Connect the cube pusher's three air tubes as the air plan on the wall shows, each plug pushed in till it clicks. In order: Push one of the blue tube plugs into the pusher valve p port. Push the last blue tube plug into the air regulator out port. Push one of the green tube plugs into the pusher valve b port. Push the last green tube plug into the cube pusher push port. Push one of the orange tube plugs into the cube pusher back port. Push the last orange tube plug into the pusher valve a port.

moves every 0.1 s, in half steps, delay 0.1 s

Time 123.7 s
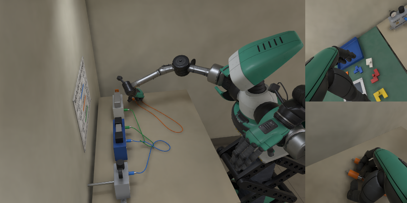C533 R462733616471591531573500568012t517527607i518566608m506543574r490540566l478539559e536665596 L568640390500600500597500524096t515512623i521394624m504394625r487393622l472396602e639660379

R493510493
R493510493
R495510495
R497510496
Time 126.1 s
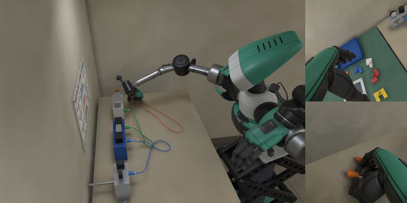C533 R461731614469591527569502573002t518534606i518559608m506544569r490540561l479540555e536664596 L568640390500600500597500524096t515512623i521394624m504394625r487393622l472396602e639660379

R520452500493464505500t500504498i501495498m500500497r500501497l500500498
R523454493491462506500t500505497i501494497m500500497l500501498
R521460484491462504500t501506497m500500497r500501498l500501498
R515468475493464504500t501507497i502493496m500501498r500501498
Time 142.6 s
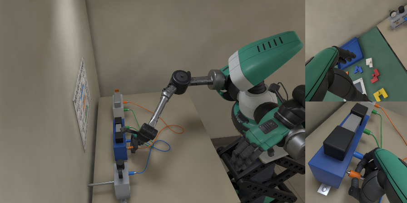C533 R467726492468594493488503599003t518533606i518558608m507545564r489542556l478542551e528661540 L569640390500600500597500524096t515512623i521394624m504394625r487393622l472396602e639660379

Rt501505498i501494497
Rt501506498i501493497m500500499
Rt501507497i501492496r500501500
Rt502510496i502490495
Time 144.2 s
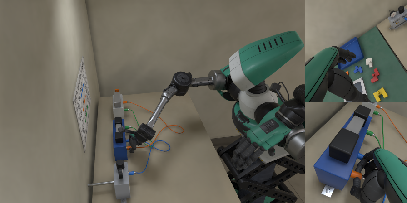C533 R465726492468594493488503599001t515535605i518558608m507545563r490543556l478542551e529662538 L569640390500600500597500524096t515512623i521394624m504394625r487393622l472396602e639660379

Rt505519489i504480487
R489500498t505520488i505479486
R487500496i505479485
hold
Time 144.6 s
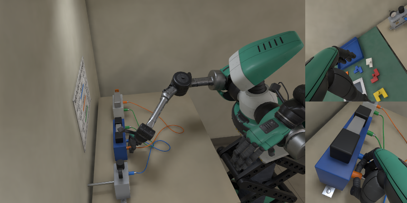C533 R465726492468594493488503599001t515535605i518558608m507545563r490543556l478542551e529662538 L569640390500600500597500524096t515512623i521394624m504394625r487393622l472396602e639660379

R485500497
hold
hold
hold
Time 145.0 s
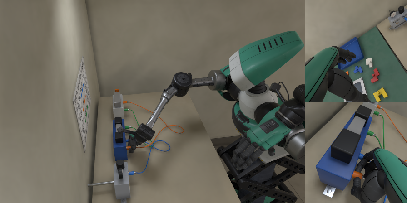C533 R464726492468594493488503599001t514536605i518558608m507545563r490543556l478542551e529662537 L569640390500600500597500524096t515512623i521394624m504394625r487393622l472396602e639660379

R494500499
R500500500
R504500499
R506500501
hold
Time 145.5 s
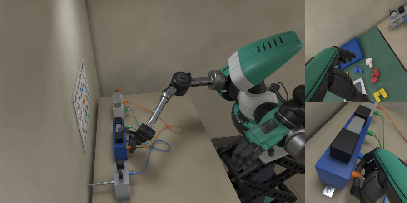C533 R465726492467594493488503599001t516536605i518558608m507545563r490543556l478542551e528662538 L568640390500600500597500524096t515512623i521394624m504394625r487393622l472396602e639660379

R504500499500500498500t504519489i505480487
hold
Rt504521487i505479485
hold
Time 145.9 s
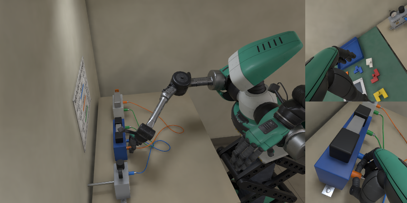C533 R465726492468594493488503599001t516535605i518558608m507545563r490543556l478542551e528662539 L568641390500600500597500524096t515512623i521394624m504394625r487393622l472396602e639660379

hold
R500500500
R498500498t502516491i503483490
Rt501506497i501493497
Rt501499500i499500500
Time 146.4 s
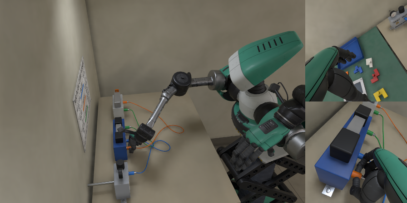C533 R465726492468595493488503599001t516535605i519558608m507545563r490543556l478542551e529662538 L569640390500600500597500524096t515512623i521394624m504394625r487393622l472396602e639660379

R498500500t500499500i499501500
R498500500t500498500i500501499
Rt500497501i500501499
Rt501495500i500503499
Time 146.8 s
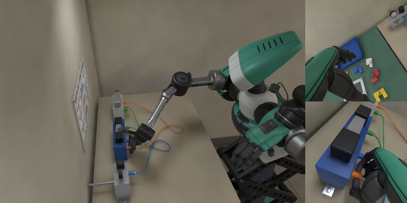C533 R465726492468594493488503599004t516533605i518560608m507545563r490543556l478542551e529662538 L569641390500600500597500524096t515512623i521394624m504394625r487393622l472396602e639660379

hold
Rt501498499m500500501
Rt501501500i500502500m500499505r500500503l500500503
R502496502m500499506r500498506l500499504
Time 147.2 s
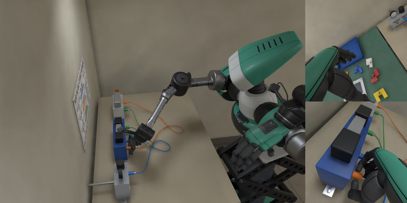C533 R464726492468595493488503599010t517529605i518563608m507545563r490543556l478542551e529662538 L568640390500600500597500524096t515512623i521394624m504394625r487393622l472396602e639660379

R513484504m500500506r500496505l501497504
R526468507t500500501m500500506r500498505l501498505
R537450513m500500505r500501503l500500503
R545438520t500497501i499502500r500501503l500500503
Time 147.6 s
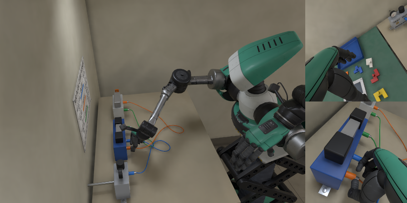C533 R468722493468594493488503599009t517530606i518564608m507544571r490540563l479539557e528659541 L568641390500600500597500524096t515512623i521394624m504394625r487393622l472396602e639660379

R554430526m500500502r500500502e508440549
R559426531t500497500i499502500e515424546
R562424537t499493500i499507500r500499501l501500501e527412544
R565428538t498489501i499512500e529424545
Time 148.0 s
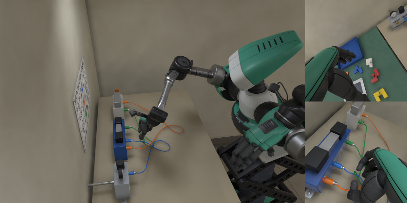C533 R479707499467594492488504599013t517527607i517567608m507544574r490541565l478539559e530647551 L568640390500600500597500524096t515512623i521394624m504394625r487393622l472396602e639660379

R565428540t498486507i498516508e538424546
R565432540502500498500t498487510i499511509e543428540
R558438537e546434536
R549450531t499496504i500503504e537454531
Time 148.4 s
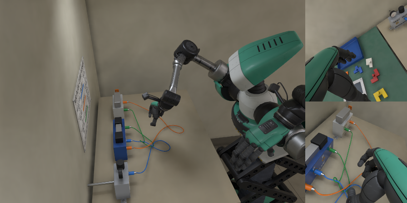C533 R493692507467594492487504599037t515511615i515583616m507544574r490540566l479539559e537630561 L568641390500600500597500524096t515512623i521394624m504394625r487393622l472396602e639660379

R537462523t500498502
R526472517
R514484509
hold
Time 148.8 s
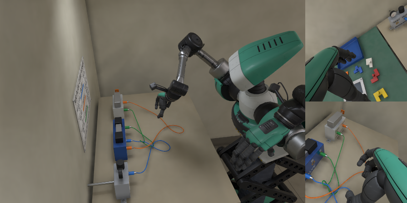C533 R500684512468594492487504599041t515508618i515585618m507544574r490540566l479539559e543623568 L569640390500600500597500524096t515512623i521394624m504394625r487393622l472396602e639660379

hold
hold
hold
hold
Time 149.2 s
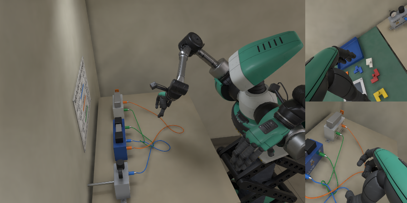C533 R500684512468595492487504599041t515508618i515585619m507544574r490540566l479539559e543623568 L568640390500600500597500524096t515512623i521394624m504394625r487393622l472396602e639660379

hold
hold
hold
hold
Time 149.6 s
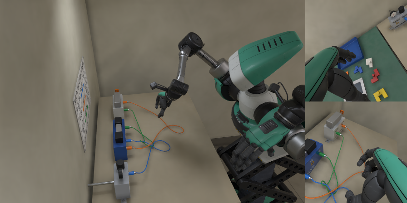C533 R500684512468595492487504599041t515508618i515585619m507544574r490540566l479539559e543623568 L569640390500600500597500524096t515512623i521394624m504394625r487393622l472396602e639660379

hold
hold
hold
hold
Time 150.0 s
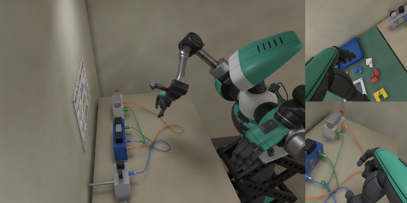C533 R500684512468595492487504599041t515508618i515585619m507544574r490540566l479539559e543623568 L569640390500600500597500524096t515512623i521394624m504394625r487393622l472396602e639660379

done
